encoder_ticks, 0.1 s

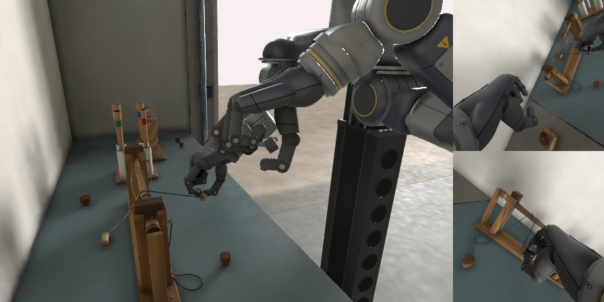R joints 10 41 -81 117 -13 -98 66, 425 43 121, 36 8 -93, 92 11 37, 2, tips 18 34 106, 19 57 108, 7 45 63, -10 42 56, -22 41 51. L joints 85 83 -53 110 97 -80 -14, 431 320 300, 23 5 -97, -79 59 -16, 15, tips 17 -26 106, 17 -68 108, 6 -43 74, -10 -40 66, -22 -39 60. Torso joints 536. Base. Camera 584 644 449, -34 -88 -33, -93 36 0
2167,2514,1132,3380,1901,935,2804,2,18,34,106,19,57,108,7,45,63,-10,42,56,-22,41,51,3016,2992,1445,3301,3151,1139,1884,15,17,-26,106,17,-68,108,6,-43,74,-10,-40,66,-22,-39,60,536,0,0,2048

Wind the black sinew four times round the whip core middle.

2233,2463,1032,3301,1796,1022,2874,0,18,42,102,20,47,102,7,45,63,-10,42,56,-21,40,52,3016,2994,1446,3300,3152,1139,1885,15,17,-25,107,17,-69,108,6,-43,73,-10,-41,66,-21,-39,59,535,0,0,2048
